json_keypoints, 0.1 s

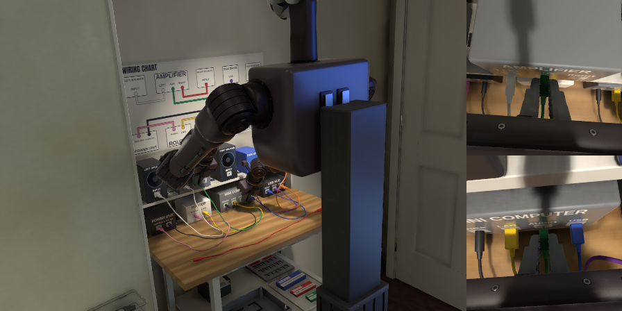R 636 -186 893, 56 -1 -83, 0 -100 1, 10. L 644 41 1030, 55 0 -83, -1 -100 -1, 11. Base. Camera -713 736 1565, 81 -52 -27, -56 -82 -7
{"right": {"points": [569.2, -185.7, 992.3, 635.8, -171.2, 892.4, 635.9, -201.5, 892.7]}, "left": {"points": [577.6, 40.4, 1130.4, 643.5, 25.3, 1030.1, 643.9, 56.0, 1030.4]}, "base": [0.0, 0.0, 0.000]}

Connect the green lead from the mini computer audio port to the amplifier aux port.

{"right": {"points": [580.5, -186.3, 994.8, 648.5, -176.8, 895.9, 648.5, -196.8, 896.0]}, "left": {"points": [585.3, 42.0, 1131.8, 653.4, 32.1, 1033.0, 653.5, 52.1, 1033.1]}}
